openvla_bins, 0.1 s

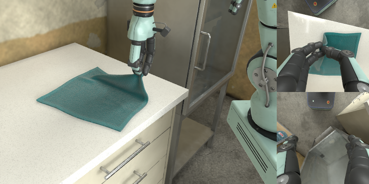R 450 -317 1071, -5 85 52, -99 1 -12, 152, tips 0 -92 177, 15 90 178, -15 90 178. L 4 -70 884, -5 85 53, -40 46 -79, 0, tips 0 5 172, 15 -9 176, -15 -3 174. Camera 1417, 5 -85 -52

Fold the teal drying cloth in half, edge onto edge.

128 128 128 128 128 128 255 128 128 128 128 128 128 128 128 128 123 137 116 128 128 128 0 128 128 128 128 128 128 128 128 128
